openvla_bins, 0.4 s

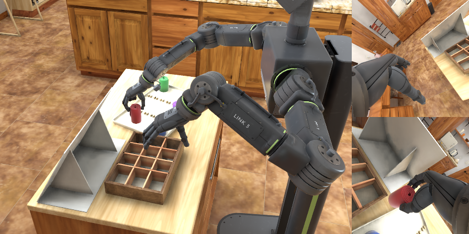R -172 -38 1602, -1 82 58, -99 7 -12, 44, tips 13 8 105, 20 66 105, 6 65 106, -8 35 51, -18 34 46. L -23 65 984, -1 82 57, 100 6 -6, 81, tips 13 10 103, 18 -89 104, 3 -90 105, -11 -90 102, -24 -88 86. Base. Camera 1809, 1 -82 -57

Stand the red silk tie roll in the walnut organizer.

141 166 102 128 128 128 93 128 134 127 128 126 128 128 127 127 127 128 128 128 128 128 128 128 128 128 128 128 255 128 128 128 128 128 128 128 128 128 128 128 128 128 128 128 128 128 128
